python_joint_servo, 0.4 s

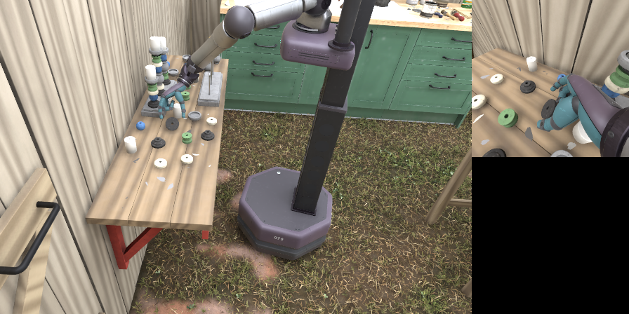R joints -50 96 -47 83 -35 -69 100, 533 294 864, -26 52 -81, 90 45 0, 51, tips 15 2 125, 15 91 125, 6 44 74, -10 40 66, -21 39 60. Torso joints 888. Base. Camera 32 1362 1625, 16 -75 -64, -97 -25 6
arm.servo_j([-0.880, 1.678, -0.816, 1.440, -0.608, -1.206, 1.743])
arm.gripper.move(0.051)
arm.move_thumb(0.015, 0.002, 0.125)
arm.move_index(0.015, 0.091, 0.125)
arm.move_middle(0.006, 0.044, 0.074)
arm.move_ring(-0.010, 0.040, 0.066)
arm.move_little(-0.021, 0.039, 0.060)
torso.move(0.888)
base.move(0.000, 0.000, 0.000)

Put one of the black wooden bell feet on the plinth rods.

arm.servo_j([-0.844, 1.738, -0.791, 1.357, -0.593, -1.178, 1.722])
arm.gripper.move(0.045)
arm.move_thumb(0.015, 0.005, 0.124)
arm.move_index(0.015, 0.085, 0.125)
